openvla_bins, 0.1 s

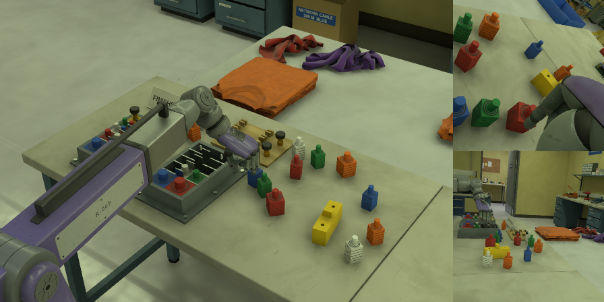R 47 48 1664, 3 82 58, 98 9 -18, 13, tips 15 25 122, 15 70 123, 7 36 87, -9 32 78, -18 32 70. Base. Camera 1115, -3 -82 -58

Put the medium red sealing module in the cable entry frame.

143 133 123 129 130 129 37 128 128 128 128 128 128 128 128 128 128 128 128 128 128 128 128 128 128
